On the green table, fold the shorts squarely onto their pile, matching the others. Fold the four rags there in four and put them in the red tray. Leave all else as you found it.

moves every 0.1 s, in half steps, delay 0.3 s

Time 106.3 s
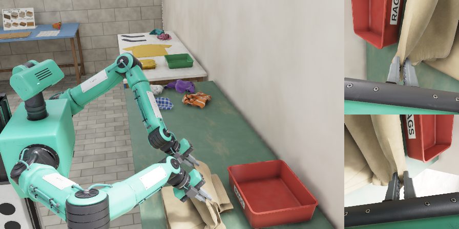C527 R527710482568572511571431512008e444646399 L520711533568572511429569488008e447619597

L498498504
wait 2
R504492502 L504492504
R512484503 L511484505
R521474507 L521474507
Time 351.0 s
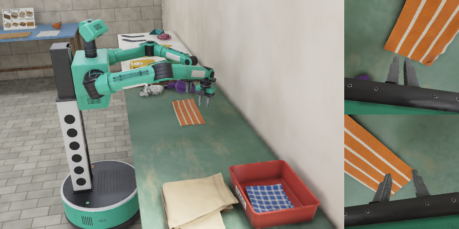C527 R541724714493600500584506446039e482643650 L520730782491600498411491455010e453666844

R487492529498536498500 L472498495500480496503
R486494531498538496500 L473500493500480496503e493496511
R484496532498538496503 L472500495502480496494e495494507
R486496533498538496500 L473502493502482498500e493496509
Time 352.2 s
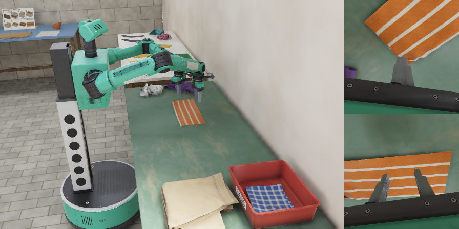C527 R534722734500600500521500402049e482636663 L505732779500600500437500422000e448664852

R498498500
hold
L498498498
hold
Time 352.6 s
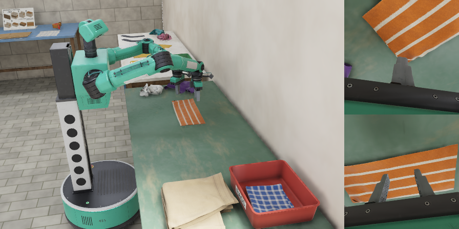C527 R533722736500600500514500401049e482636664 L503732778500600500440500420000e448664853

hold
L496498498
hold
L498498498
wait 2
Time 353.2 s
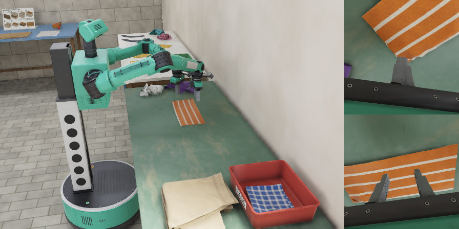C527 R533722736500600500514500401049e482636664 L503732778500600500440500420000e448664852

L498502496
L499508494
L501516492
L501524490
L499530490
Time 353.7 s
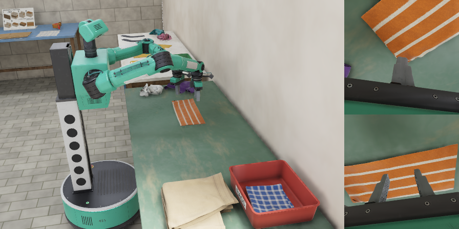C527 R533722736500600500514500401049e482636664 L503733777500600500440500420000e448664852

L499532492
L500532496
L498532498e505516495
L494530503e504512496
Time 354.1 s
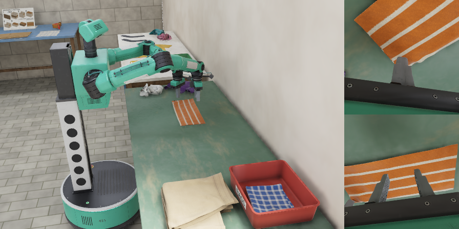C527 R533722736500600500514500401049e482636664 L504739775500600500440500420000e449668850

L489526507
L481518512
L476506517
L470500519
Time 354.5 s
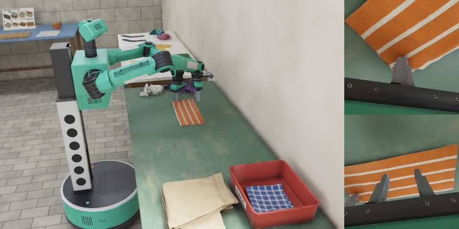C527 R533722736500600500514500401049e482636664 L503746776500600500440500420000e449670850

L467498520
L467498522
L469498521
L472498517
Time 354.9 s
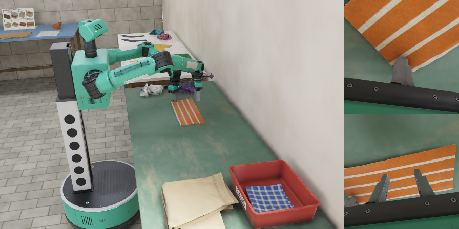C527 R533722736500600500515500401049e482636664 L497747780500600500440500420000e446671855

L474496515
L481496510
L487496507500498500510
R498500500 L490488499500494500507
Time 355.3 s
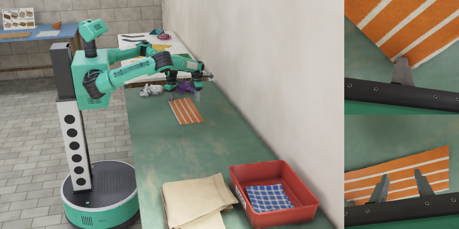C527 R533722736500600500514500401049e482636664 L492747784500600500440500420000e441671860

R498504502500500502503 L489474493500490500514
R500506504500500504500 L488462484500486500500e507478491
R500508504499500506500 L491456477500480500520
R499512506499500508500 L498458464500474498500
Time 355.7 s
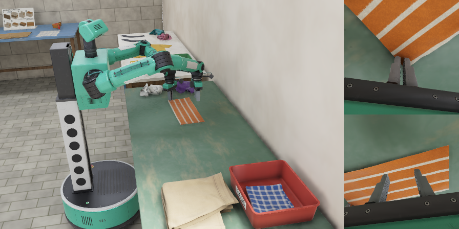C527 R533723736499600500514500401052e482636665 L490744784500600500443500418006e440670862

R499514508499500510504 L506464452498468496510
R499514508499500510500 L517470444499468494500
R499516508499500510503 L522476436499468494510
R499514508499500510500 L524478428499468494500
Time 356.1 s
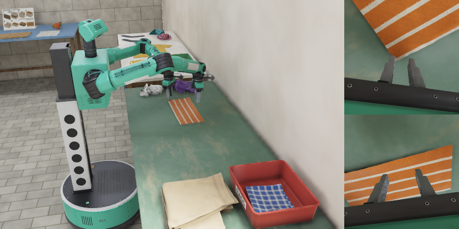C527 R534726738493600499515500401056e484640668 L490735776502600499462500408036e443665858

R499516508499500510500 L527480423499468492510e544490435
R499514508499502510500 L529486423499468492500e542492432
R499516508499500510504 L529490423499468492507e541496428
R501514508499500508500 L527498425497470494500e536502430
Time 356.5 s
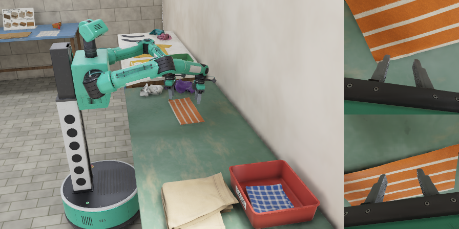C527 R534729740486599498515500401059e485645672 L495732763506600500481501402056e451663847

R499514508499500508500 L527504427499474494500
R499512508497500508500 L524514434499478494500
R499510506497500508503 L521522444501482494504
R497508506499500506500 L515524457500486496500
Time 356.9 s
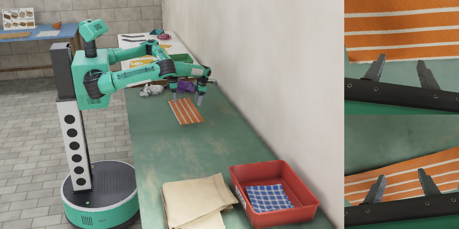C527 R534732742479598497514500401063e486651676 L501731747510599501503500400063e459663832

R498504504 L511516471500490496500
R498500500500500502500 L504506486
L498500496
R498498502
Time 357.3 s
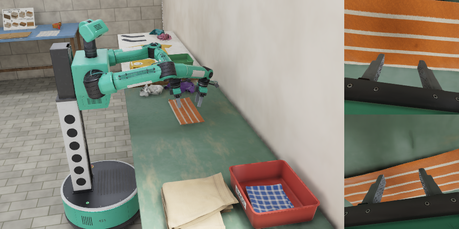C527 R535734743475597497514500401066e486654680 L505736738513599503514501401067e463666822

hold
hold
hold
L500498502
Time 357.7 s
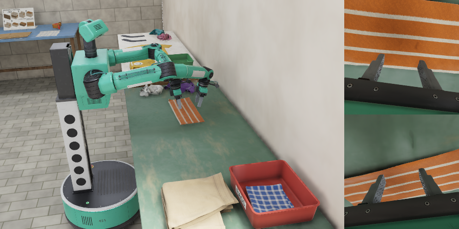C527 R535735743474597496514500401066e486655680 L505736737514599503514501401067e463666821

hold
hold
L498498502
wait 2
R492500503 L496500502
R487502507 L491504505
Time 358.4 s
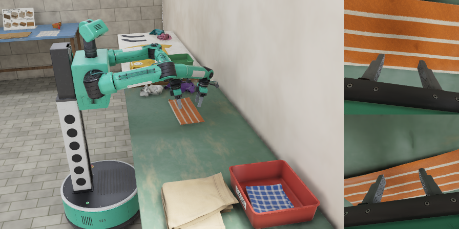C527 R535735743474597496514500401066e486655680 L505736737514599503514501401067e463666822

R481506510500498500500 L489508509500498500500
R476512513 L487512511
R474518515500496500500 L486516513498496500500
R474522515500496500500 L487522511498496500500e497510512
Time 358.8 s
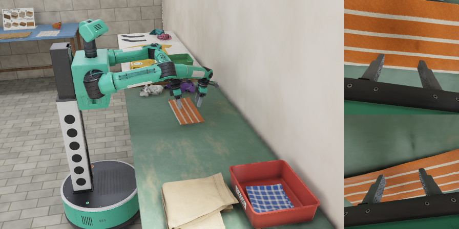C527 R533735744474597496514500401066e486654680 L504737738514599503514501401067e463666823

R479524512500496500500 L489526509500496500500
R485524506 L493526507502496500500
R492524503500498498500 L496526504
R496522502 L498522500
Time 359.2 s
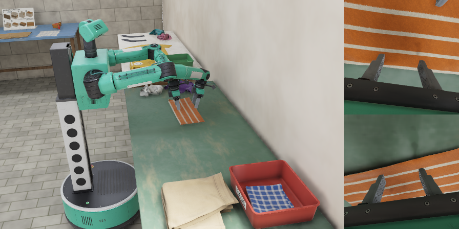C527 R528739747474597496517500401066e487655681 L502741740514599502517500401067e462668825

R498518500500498500500 L498518500
R498512500 L498512500
R498504500
hold
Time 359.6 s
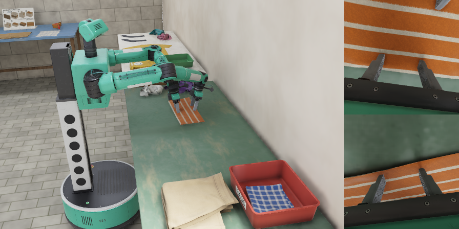C527 R527745748475597495519500402066e487658682 L501747741514599503518500402067e462671825

hold
hold
R498502498500500500490 L498506500500500500490
R498502498500500500490 L498506500500500500490
L498506502
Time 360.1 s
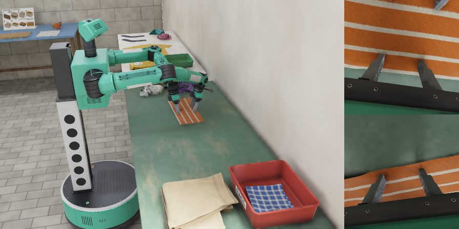C527 R527745748475597495519500402066e487658682 L501747741514599502518500402067e462671825

hold
R498502500498500500493 L498506502502500500493
hold
hold
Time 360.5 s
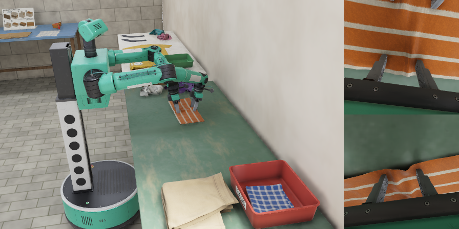C527 R527745748475597496519501402056e487658682 L501747741514599502518499402057e462671825

R500502498
R500502498500502500493 L498506502500500500492
hold
hold
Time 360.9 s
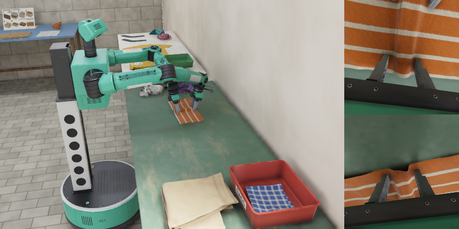C527 R527745748475597495519500402049e487659682 L501747741514599502518500402050e462671825

hold
R498502500498500500492 L498506502502500500493
hold
hold
R498502498500500500500
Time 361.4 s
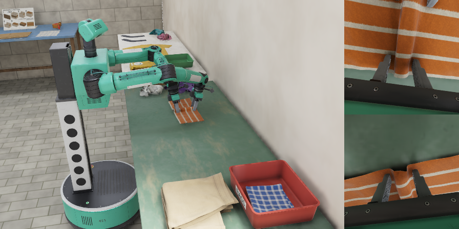C527 R528745748475597496518500402035e487659682 L501747741514599502518499402036e462671825

R498502498500500500493 L496506502500500500492
hold
hold
R500502498
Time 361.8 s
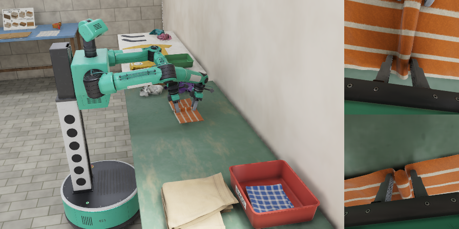C527 R528745748475597495519500402027e487659682 L501747741514599502518500402028e462671825

R500502498500500500493 L496506502502500502493
hold
hold
hold
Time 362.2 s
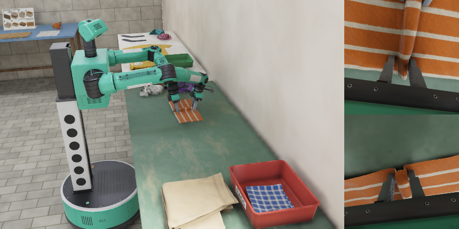C527 R528745748475597495519500402021e487659682 L501747741514599502518500402021e462671825

R500502500500500500492 L496506500500500500492
hold
hold
hold
R500502498500500498495 L496508500502500500495
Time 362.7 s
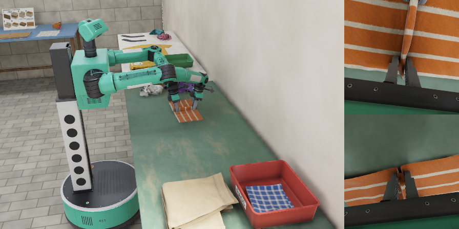C527 R528745748474597495519500402013e487659682 L501747741514599502519500402013e462671825

hold
hold
L496508502500500502500
R500502498500502500495 L496508502500500502495
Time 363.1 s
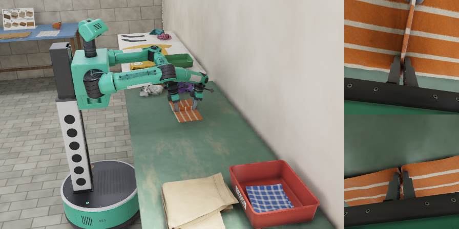C527 R528745748475597496519500402006e487659682 L501747741514599503519500402007e462671825

hold
hold
R500502498498500500500
hold
R500502498500500500500
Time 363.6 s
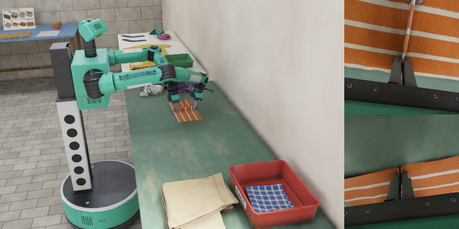C527 R528745748475597496518500402004e487659682 L501747741514599502519500402004e462671825

hold
hold
R500490498 L496496502
R500476498 L496480502
